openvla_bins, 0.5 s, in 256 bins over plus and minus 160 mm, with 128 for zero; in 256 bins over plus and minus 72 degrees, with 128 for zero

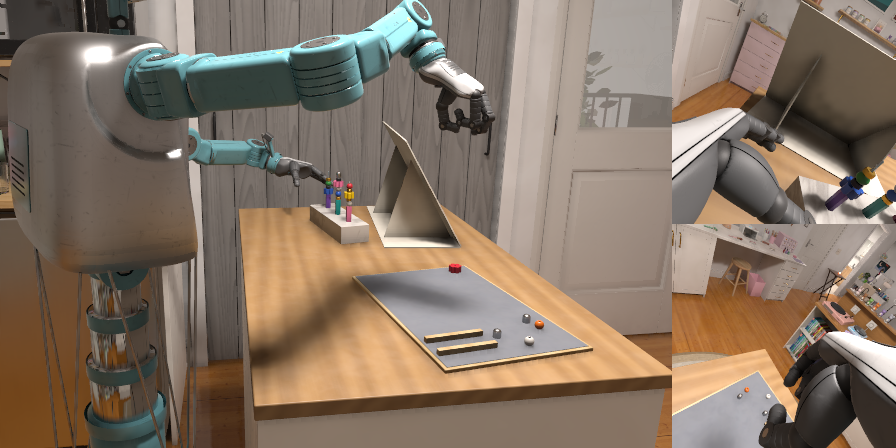R 227 -154 1095, 11 92 38, 67 21 -71, 14, tips 17 27 106, 17 67 107, 7 43 74. L -63 -115 1792, 47 58 -67, -82 2 -57, 96, tips 15 12 123, 21 -106 124, 4 -106 125. Base. Camera 463, 2 -96 -27

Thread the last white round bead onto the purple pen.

164 159 49 128 153 135 36 128 128 128 128 128 128 128 128 128 128 128 128 128 128 128 255 128 128 128 128 128 128 128 128 128 128 128 128
